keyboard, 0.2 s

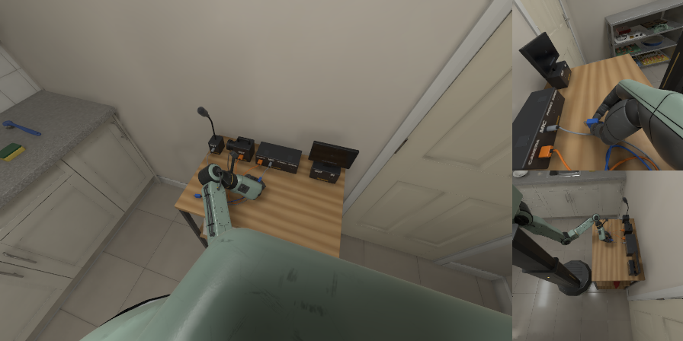R 11 751 505, 27 69 67, 78 25 -57, 0, tips 18 44 147, 22 68 149, 8 53 76, -14 51 67. Base. Head -71 53. Camera 1694, 0 80 60, 100 0 0

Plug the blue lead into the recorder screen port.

> d22 r7 w3 i5 q1 j12
